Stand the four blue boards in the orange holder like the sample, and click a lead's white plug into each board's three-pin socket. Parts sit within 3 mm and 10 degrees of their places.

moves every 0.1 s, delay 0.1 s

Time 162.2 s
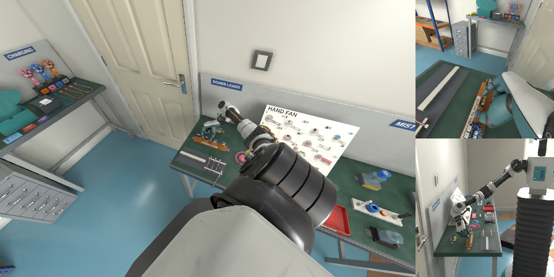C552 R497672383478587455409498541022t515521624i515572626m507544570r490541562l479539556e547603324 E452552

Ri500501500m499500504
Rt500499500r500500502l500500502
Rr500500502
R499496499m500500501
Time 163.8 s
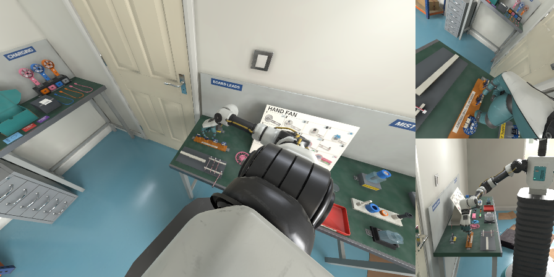C552 R501665381502600495408504540023t515520624i515573626m506544574r490540566l478539559e570598314 E452552

R503499493518501492500
R503500493518502493500
R504500493518502494500
R504501493519502494500
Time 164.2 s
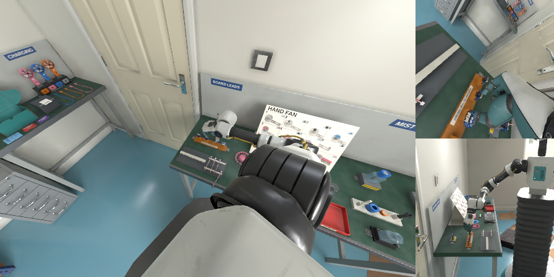C552 R502665380511598517409503542023t515520624i515573626m506544574r490540566l478539559e574600308 E452552

R504501493519502493500
R504502494519502493500
R504502494519502493500
R505503494519502493500
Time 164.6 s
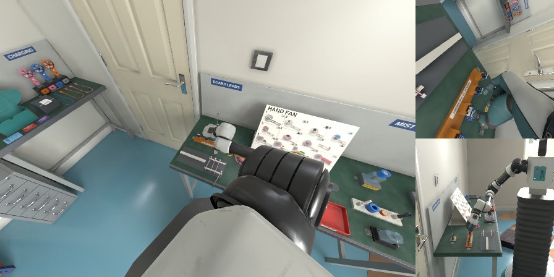C552 R505666379521587544411499546023t515520624i515573626m506544574r490540566l478539559e573610293 E452552

R505504494518501492500
R505505494518501492500
R504505495518500492500
R503505495518499491500
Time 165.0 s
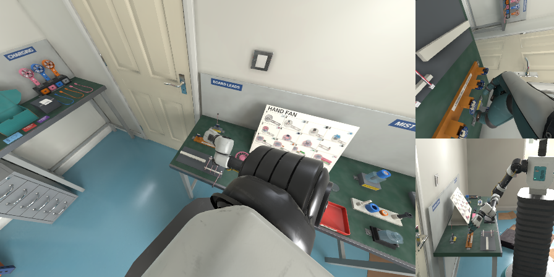C552 R507667377530574561412497547023t515520624i515573626m506544574r490540566l478539559e570616284 E452552

R504506495518498490500
R504506495516497490500
R504506496514497491500
R502506499511498494500
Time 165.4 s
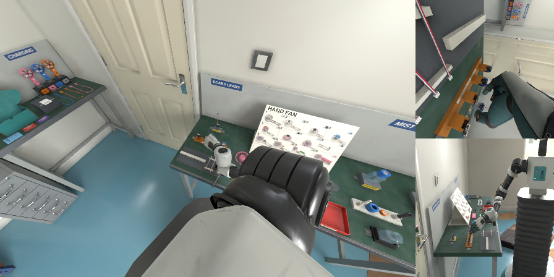C552 R510669376537551578410499543023t515520624i515573626m506544574r490540566l478539559e567620276 E452552

R501507501506498496500
R500505502
R500503502
R499501502
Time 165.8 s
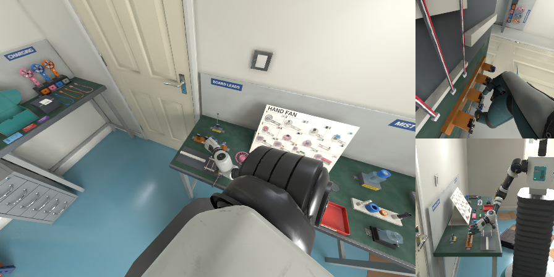C552 R511672376537546581409500542023t515520624i515573626m506544574r490540566l478539559e567620276 E452552

R499500501
hold
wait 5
R498499501
hold
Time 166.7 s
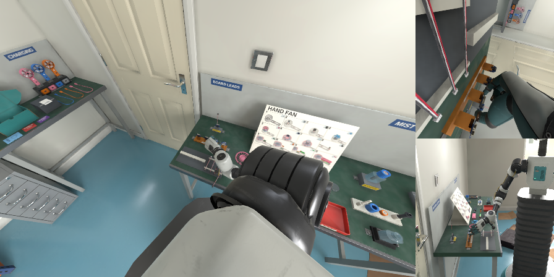C552 R511672377537546581409500542023t515520624i515573626m506544574r490540566l478539559e567620277 E452552

hold
hold
R499498499
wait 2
R498499499
hold
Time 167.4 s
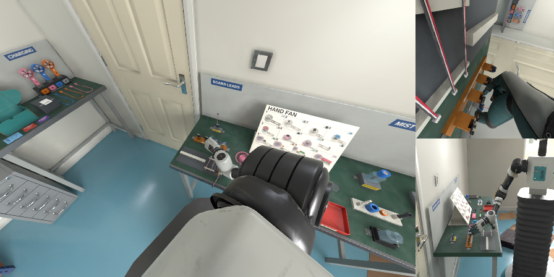C552 R511672377537546581409500542023t515520624i515573626m506544574r490540566l478539559e566620277 E452552

hold
R499498500501500500500
hold
hold
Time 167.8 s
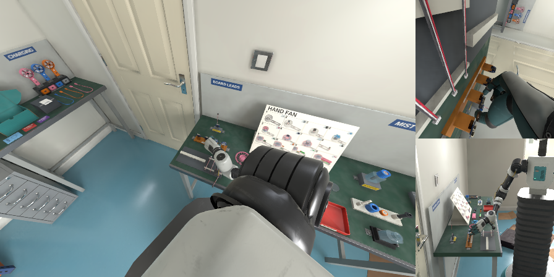C552 R510672377537545581409499542023t515520624i515573626m506544574r490540566l478539559e566620277 E452552

hold
R499499500
R499499501
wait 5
Rt500505500i500495500
hold
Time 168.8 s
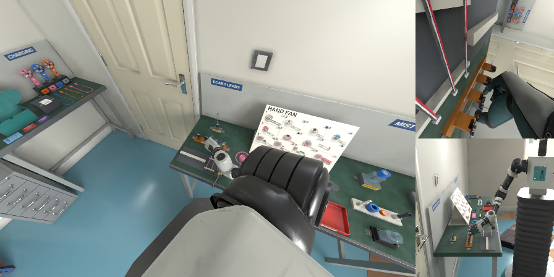C552 R511672377537545581409499542023t515520624i515573626m506544574r490540566l478539559e566620277 E452552

Ri500495500
Rt500501500i500497499r500500499
Rt500501500i500496499m500500498r500500498l501500498
Rt500503499i500495499m500500497r500500497
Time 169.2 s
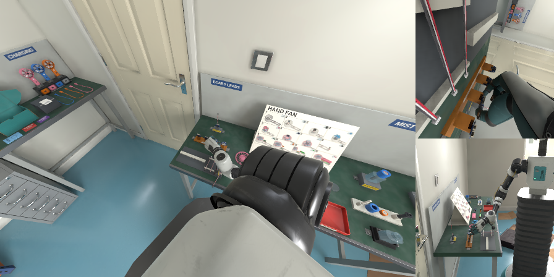C552 R510672377537545581409499542018t515524624i515570626m506544574r490540566l478539559e566620277 E452552

Rm500500497r500500497l500500497
Rm500500497
Rr499501498
hold
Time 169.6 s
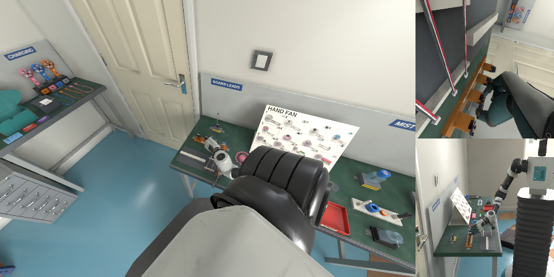C552 R510672377537545581409499542017t515525624i515569625m506544570r490540562l478539556e566620277 E452552

hold
R500498499
R500497499
R499495500
R499495500
R499495500
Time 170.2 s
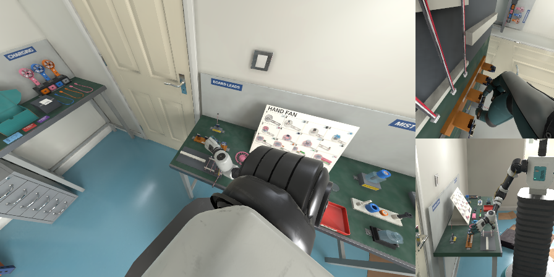C552 R511672377537545581409499542017t515525624i515569625m506544569r490541562l478539556e567620277 E452552

R499496500
R498496500
hold
hold
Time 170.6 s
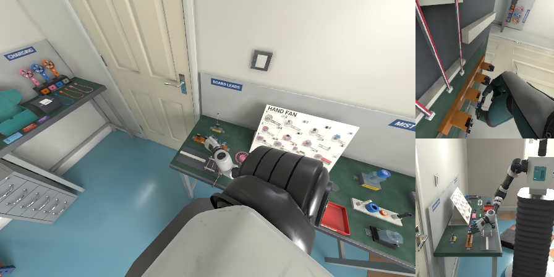C552 R511671377537545581409499542017t515524624i515569625m506544569r490541562l478539556e567619277 E452552

hold
hold
R499498500496501502500
R499496500492502504500
R499493501488502507500
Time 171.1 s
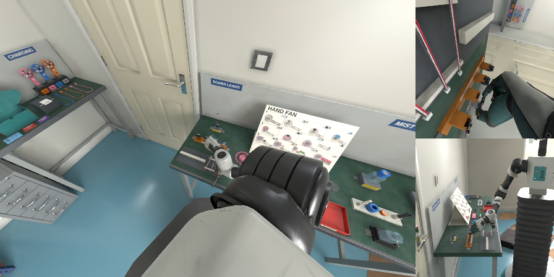C552 R511670377537549579410499543017t515524624i515569625m506544569r490541562l478539556e567619277 E452552

R499492502485502509500
R499491503483502509500
R498492503481501508500
R498494502481500508500
